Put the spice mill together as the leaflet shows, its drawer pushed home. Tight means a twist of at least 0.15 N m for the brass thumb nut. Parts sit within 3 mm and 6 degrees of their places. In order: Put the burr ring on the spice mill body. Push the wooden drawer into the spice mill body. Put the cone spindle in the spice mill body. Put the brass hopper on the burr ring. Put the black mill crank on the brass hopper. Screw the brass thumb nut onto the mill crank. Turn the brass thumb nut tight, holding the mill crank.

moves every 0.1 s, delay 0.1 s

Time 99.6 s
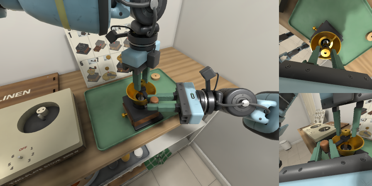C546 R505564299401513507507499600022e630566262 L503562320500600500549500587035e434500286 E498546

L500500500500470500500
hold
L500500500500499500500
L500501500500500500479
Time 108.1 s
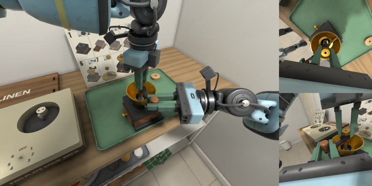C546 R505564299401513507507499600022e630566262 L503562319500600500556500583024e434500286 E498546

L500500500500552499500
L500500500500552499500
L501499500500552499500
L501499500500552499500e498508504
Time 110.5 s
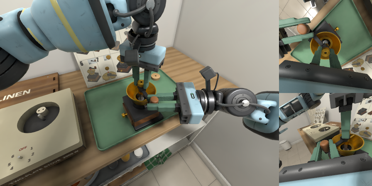C546 R505564299401513507507499600022e630566262 L502563320500600500417500556024e431525296 E498546

L501499500500519499500
hold
hold
L500499500500500500511
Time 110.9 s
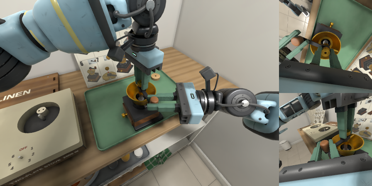C546 R505564299401513507507499600022e630566262 L503563320500600500443500582024e432525296 E498546

hold
hold
hold
L500500500499497500500
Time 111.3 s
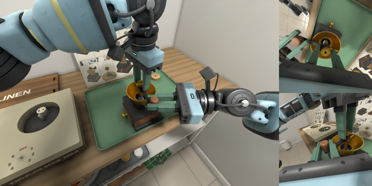C546 R505564299401513507507499600022e630566262 L503562320500600500443500582035e432525296 E498546

L500500500500478500500
L500500499500459500500
L500500499500450500500
L500500500500448500500
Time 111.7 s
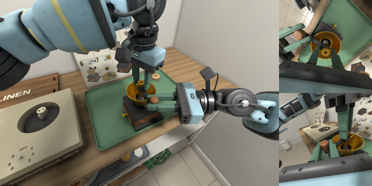C546 R505564299401513507507499600022e630566262 L503562320500600500420500560035e431525296 E498546

L500500500500448500500e499492498
L500500500500449500500
L500500500500449500500
L500500500500448500500
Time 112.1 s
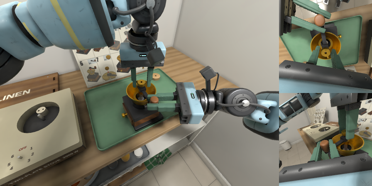C546 R505564299401513507507499600022e630566262 L503562319500600500401500486035e431521295 E498546

L499500500500448501500
L500500500500448500500e499490497
L500500500500449500500
L500500500500449500500
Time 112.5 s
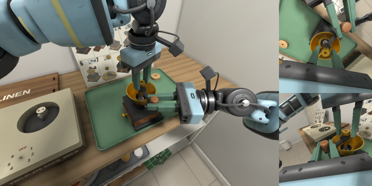C546 R505564299401513507507499600022e630566262 L503562319500600500440500420035e431518294 E498546

L500500500500448500500
L500500500500448500500
L500500500500448501500
L500500500500448501500e500488495
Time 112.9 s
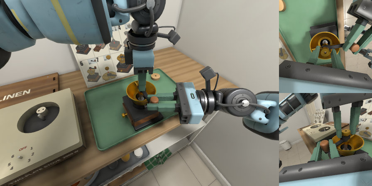C546 R505564299401513507507499600022e630566262 L503562319500600500514500401035e430515293 E498546

L500500500500449500500
L500499500500449500500
L500500500500448500500
L500500500500448501500
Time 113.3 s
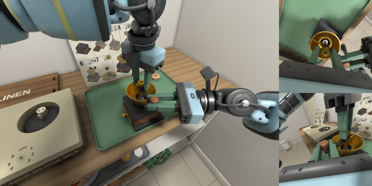C546 R505564299401513507507499600022e630566262 L503562319500600500580500440035e431511291 E498546

L500500500500448501500e502487494
L500500500500449500500
L500500500500449500500
L500500500500448501500
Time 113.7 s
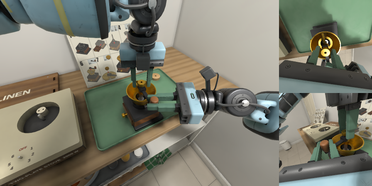C546 R505564299401513507507499600022e630566262 L503562320500600500599500514035e432506289 E498546

L500500500500448501500
L500500500500449500500
L500500500500449500500e505486492
L500500500500452501500
